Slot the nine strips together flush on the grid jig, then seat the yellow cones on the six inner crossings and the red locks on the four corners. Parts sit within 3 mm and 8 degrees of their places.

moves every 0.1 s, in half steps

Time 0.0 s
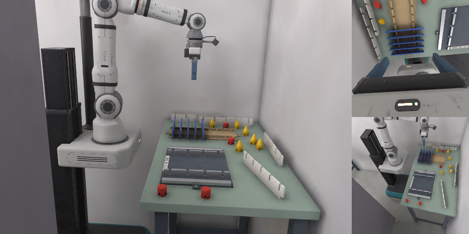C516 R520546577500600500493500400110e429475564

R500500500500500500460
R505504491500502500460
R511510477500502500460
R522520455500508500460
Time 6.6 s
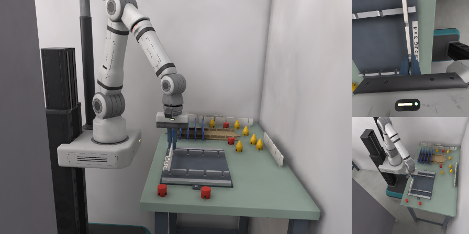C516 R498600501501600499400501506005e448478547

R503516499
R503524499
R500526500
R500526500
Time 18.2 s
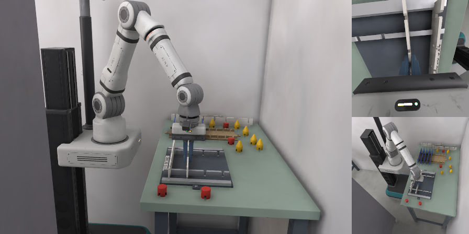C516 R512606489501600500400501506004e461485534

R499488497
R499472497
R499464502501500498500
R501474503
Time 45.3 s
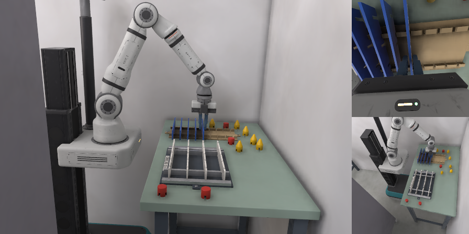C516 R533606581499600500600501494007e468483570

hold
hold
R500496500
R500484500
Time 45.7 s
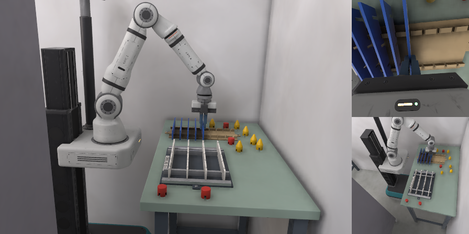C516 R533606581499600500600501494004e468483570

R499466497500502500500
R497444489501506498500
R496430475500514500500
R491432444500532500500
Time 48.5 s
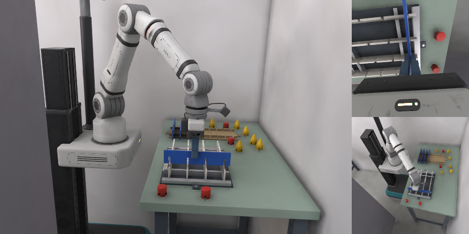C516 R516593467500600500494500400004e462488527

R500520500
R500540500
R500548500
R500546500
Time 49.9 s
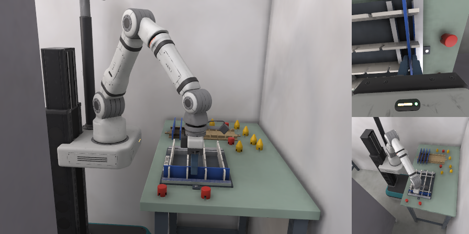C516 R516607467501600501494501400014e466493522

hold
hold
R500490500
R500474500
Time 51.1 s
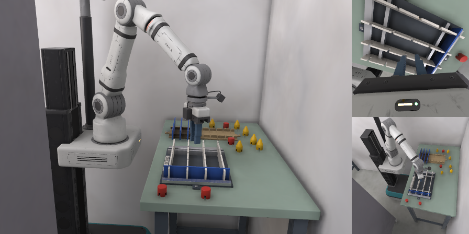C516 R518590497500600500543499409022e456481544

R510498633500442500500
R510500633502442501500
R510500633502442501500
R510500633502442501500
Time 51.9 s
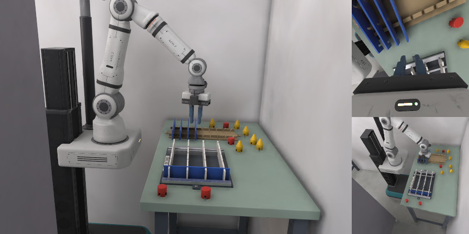C516 R522590553500600500596500471022e448477562

R510506622500456500500
R510514606503472499500
R508524577504488500500
R505532542502496501500
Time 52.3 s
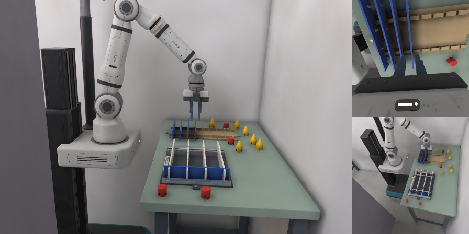C516 R523593575500600500600500494022e450477567

R502528517
hold
hold
hold
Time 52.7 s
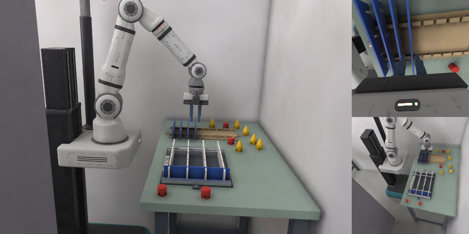C516 R523596577500600500600500494022e453478568

hold
R505508512
R507518523503500499500
R507532523
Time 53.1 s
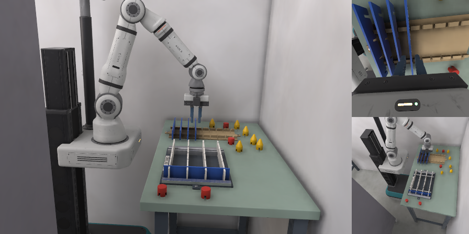C516 R524598579500600500600500494022e455479568

R503540515500500500500
R500538507
R501530503
R500516500
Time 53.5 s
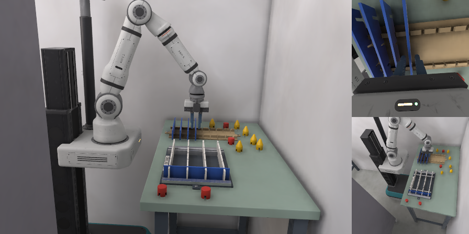C516 R525606581500600500600500494022e461480570

hold
hold
R498500499500500500478
hold
R500500500
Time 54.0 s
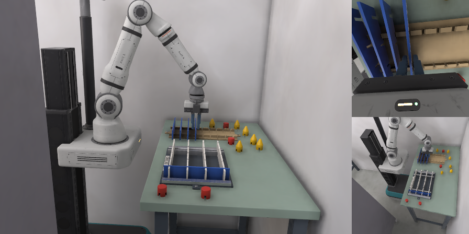C516 R525606581500600500600500494010e462481570

hold
hold
hold
R500496500
R500484500
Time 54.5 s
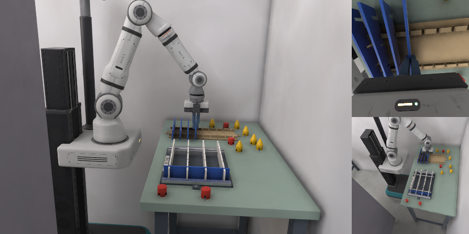C516 R525606581500600500600500494004e462481570

R499466497
R499444490500504500500
R499428478500512500500
R495428449500528500500
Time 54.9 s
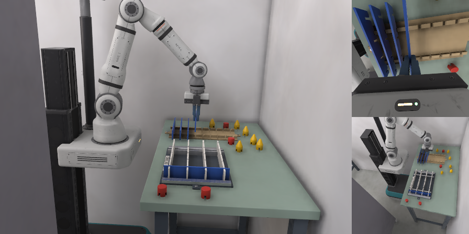C516 R524594578500600501599500488004e454478568

R493438417500544500500
R491454393500554500500
R491468381499558502500
R491482377499560502500
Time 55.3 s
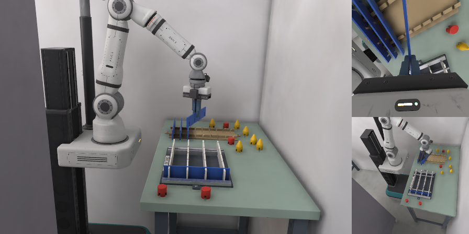C516 R523585556500600501587500451004e445476563

R490490374499560502500
R489496373497560501500
R488498375497560501500
R489500373497562501500
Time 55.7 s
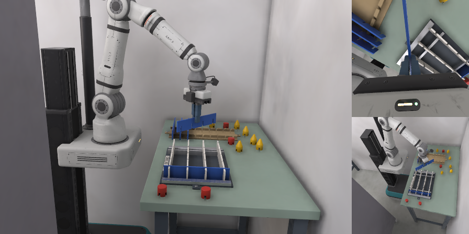C516 R520584530500600501558501419004e446477558

R489502373500562500500
R489502373500560500500
R490502374497560501500
R490506374497558501500
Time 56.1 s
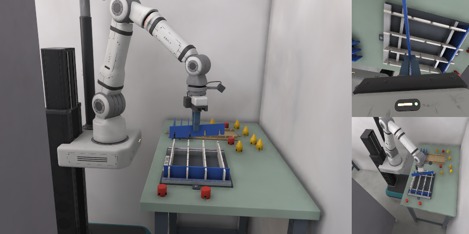C516 R518584504500600501518501402004e451479549

R489514376499552502500
R491526393500538500500
R494536415498522499500
R495538449497510501500
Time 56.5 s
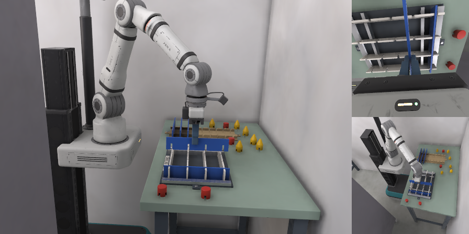C516 R517589483501600501495501400004e457483538

R498532476
R500520493
hold
hold
hold
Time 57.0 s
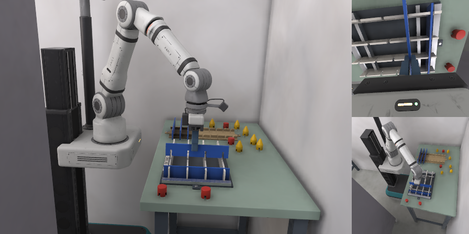C516 R517593481500600500494500400004e460485535

R500520500
R500540500
R501550498
R501546498
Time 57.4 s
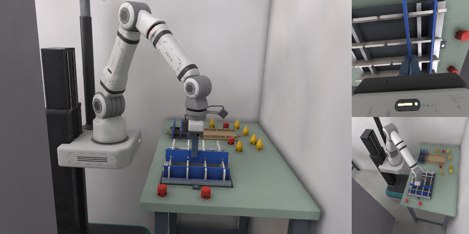C516 R517599481500600500494500400004e462486532

R499540502
R499534502
R500518500
hold
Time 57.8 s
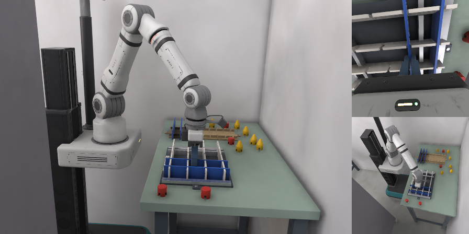C516 R517606481500600500494500400004e465488530

R500500500
hold
R500500500500500500518
hold
hold
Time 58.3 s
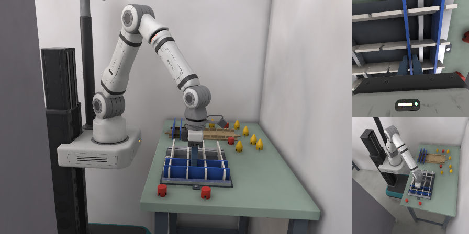C516 R517606481500600500494500400015e465488530

hold
R500498500
R500484500
R500464504500502500500
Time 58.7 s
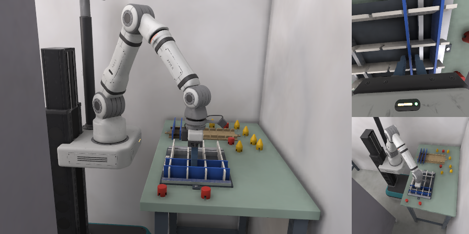C516 R517605481500600500494500400022e465488530

R500442521500510500500
R501430542500522500500
R500432574500536500500
R500442602501548498500
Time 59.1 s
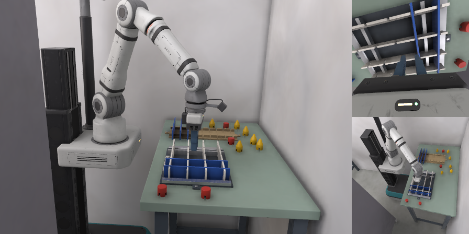C516 R517592490500600500479500402022e458482540

R499458620501554498500
R498472626502558501500
R500484627502558501500
R500490630502558501500
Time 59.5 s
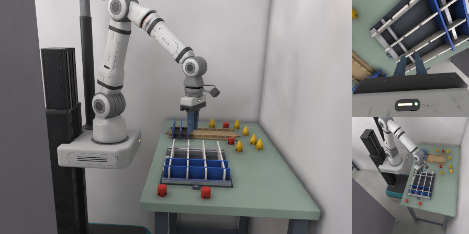C516 R516586512500600500446500416022e448477553

R499496632503558499500
R499498632503558499500
R502500631501558498500
R502500631500558500500
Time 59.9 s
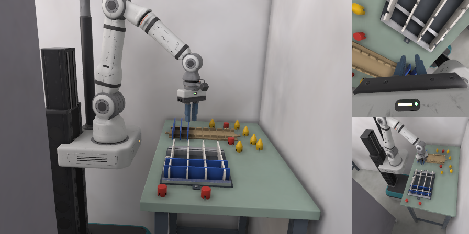C516 R516585543501600500414501449022e440476561

R500502630503556499500
R499504632503556499500
R499512632503554499500
R500520627503550499500
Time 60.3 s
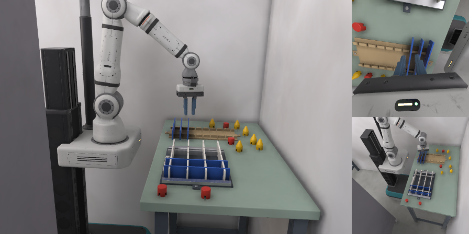C516 R516586570501600499401501487022e439475565

R501534609502536501500
R501544586502520501500
R502544552503508499500
R500536523
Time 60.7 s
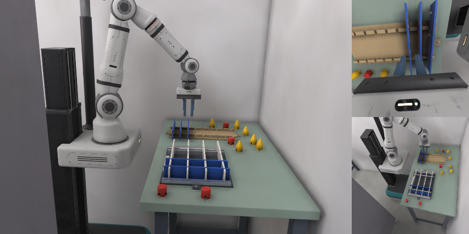C516 R516594588501600500400501505022e446476569

R499522506
R501508503502500501500
hold
R500500500
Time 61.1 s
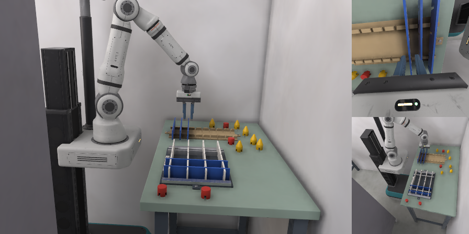C516 R516596589501600501400500505022e448477570

R499502497
R501510491
R503520483500502500500
R505532484
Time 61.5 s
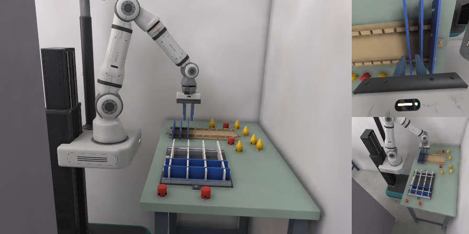C516 R516598587500600501400500505022e450477570

R503540490
R500538496
R500528500
R500514500
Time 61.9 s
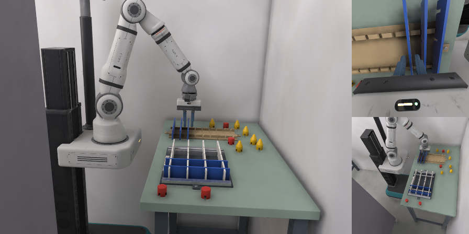C516 R516606586500600501400500506022e456479571

hold
hold
hold
R500500500500500500478
hold
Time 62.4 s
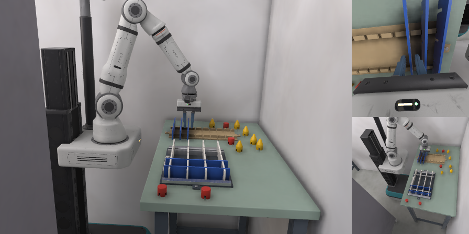C516 R517606586500600501400500506022e456479571

hold
hold
hold
hold
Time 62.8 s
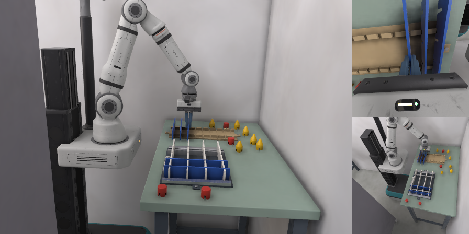C516 R516606586500600501400500506004e456479571

R500490500
R500474500
R501452494500496500500
R501434482500490500500
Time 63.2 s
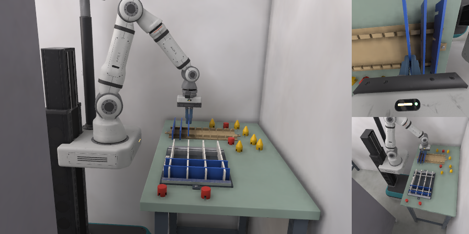C516 R517600585500600501400500504004e452478570

R500430456500476500500
R499438423500458500500
R501456399498444499500
R501472384497436501500
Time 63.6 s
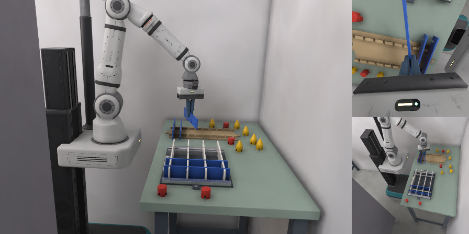C516 R517588568501600501404501472004e442476565

R501484380497434501500
R501492375497432501500
R501498375497432501500
R500500377497434501500
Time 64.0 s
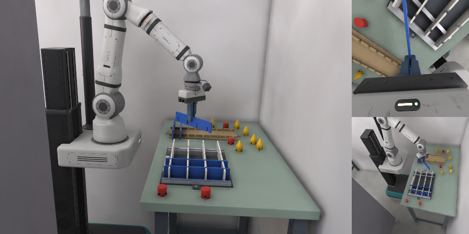C516 R517586543500600501428501431004e442476561

R500502377500434500500
R501502375500432500500
R501502375497432501500
R501502375497434501500
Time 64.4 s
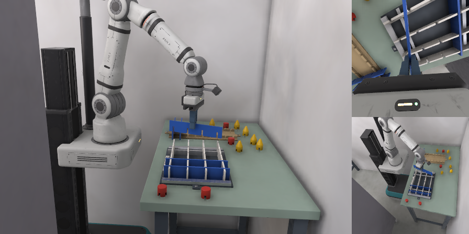C516 R517586517500600501469501405004e448477554

R500508382497444501500
R499520391498460499500
R500528417498476499500
R501530452
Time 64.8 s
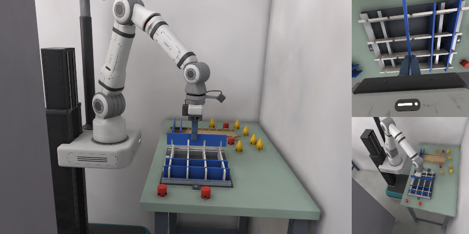C516 R517590497500600501494501400004e455480544

R500526479
hold
hold
hold
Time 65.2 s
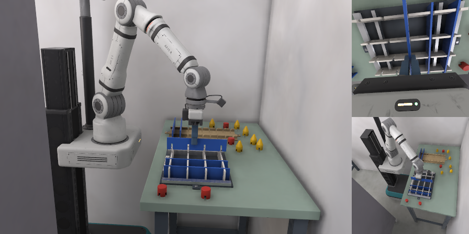C516 R517593496500600501494501400004e457482542

R502520501
R501542498
R501552498
R500546500
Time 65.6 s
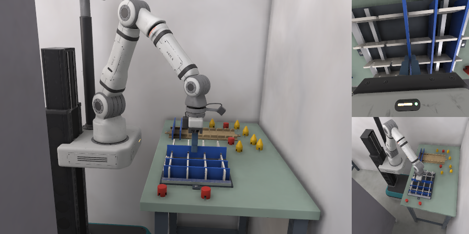C516 R518600496500600501494501400004e460483540

R500538500
R500532500
R500520500
hold
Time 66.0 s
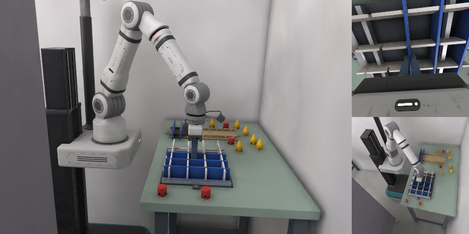C516 R518606496500600501494501400004e464485537

hold
R500500500500500500518
hold
hold
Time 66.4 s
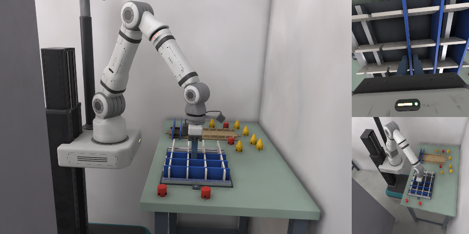C516 R518606496500600500494500400018e464485537

hold
R500498500
R500484500
R498466503500502500500
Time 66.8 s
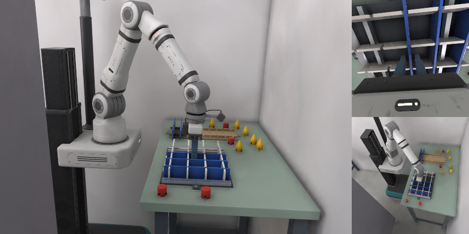C516 R518604496500600500494500400022e463485537

R494444522500512500500
R492432546500526500500
R487438578500542500500
R482450603500556500500
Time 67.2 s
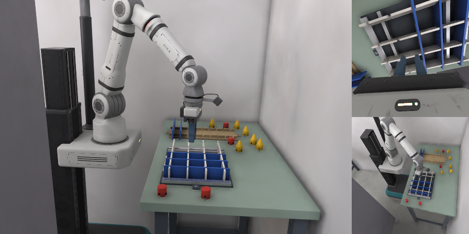C516 R515592508500600500471500404022e454480547

R477466619500562500500
R476478625502564501500
R476488628502564501500
R476494628503566499500
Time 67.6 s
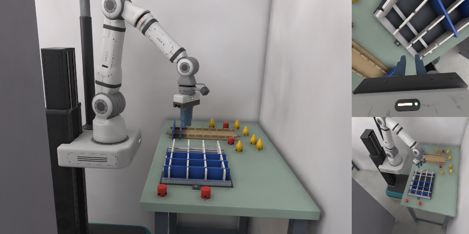C516 R510588533500600500432500427022e441476559

R475498629501566498500
R475500629503566499500
R476500628502564501500
R476502628502564501500
